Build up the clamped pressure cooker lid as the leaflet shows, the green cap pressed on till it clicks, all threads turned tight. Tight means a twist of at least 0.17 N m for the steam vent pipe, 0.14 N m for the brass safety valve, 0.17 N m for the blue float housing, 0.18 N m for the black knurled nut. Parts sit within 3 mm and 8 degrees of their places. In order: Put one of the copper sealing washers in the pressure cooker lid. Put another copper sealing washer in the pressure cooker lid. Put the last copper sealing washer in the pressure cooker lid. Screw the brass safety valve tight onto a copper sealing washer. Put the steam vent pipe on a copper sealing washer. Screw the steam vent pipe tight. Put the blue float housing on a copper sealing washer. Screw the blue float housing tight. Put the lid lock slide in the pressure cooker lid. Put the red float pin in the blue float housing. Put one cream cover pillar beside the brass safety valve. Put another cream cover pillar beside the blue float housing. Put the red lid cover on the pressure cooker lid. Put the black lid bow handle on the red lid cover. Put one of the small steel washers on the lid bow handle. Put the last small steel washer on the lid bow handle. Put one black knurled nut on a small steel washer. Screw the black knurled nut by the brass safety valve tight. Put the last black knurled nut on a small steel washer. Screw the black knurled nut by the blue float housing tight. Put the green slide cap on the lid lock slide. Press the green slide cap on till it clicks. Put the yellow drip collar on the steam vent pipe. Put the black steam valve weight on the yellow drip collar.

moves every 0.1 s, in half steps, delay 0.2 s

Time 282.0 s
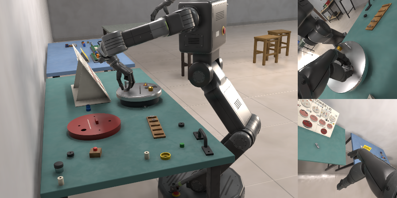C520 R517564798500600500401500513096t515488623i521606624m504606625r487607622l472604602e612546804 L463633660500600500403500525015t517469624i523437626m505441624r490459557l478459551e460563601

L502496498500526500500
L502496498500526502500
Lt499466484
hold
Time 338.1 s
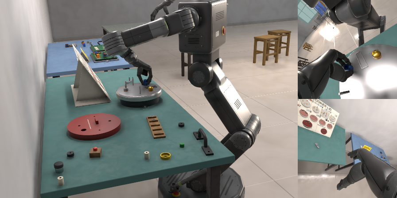C520 R517564798500600500401500513096t515488623i521606624m504606625r487607622l472604602e612546804 L489633681501600500407501464013t519468624i523438625m503444624r490457556l478458551e460563602

L502494496498518500500t496466484e492492517
L501494494498532500500m500512494
L503494494498526500500
L503494494498512500500t493467484i498524491
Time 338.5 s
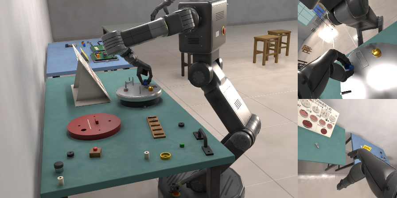C520 R517564798500600500401500513096t515488623i521606624m504606625r487607622l472604602e612547804 L488632682500600501404501471014t521468624i523436626m506443624r490457556l478458551e460563603

hold
Lt491466484
hold
L503494492498510500500
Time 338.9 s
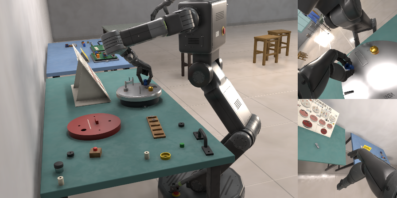C520 R517564798500600500401500513096t515488623i521606624m504606625r487607622l472604602e612547805 L488632682500600501402500478012t523468624i528438626m506444625r490457556l478458551e459563606

L503494492498526500500t490466484i492521491m499511494
L503494492498528500500
L501494492498518500500
L501494494498508500500t489467484
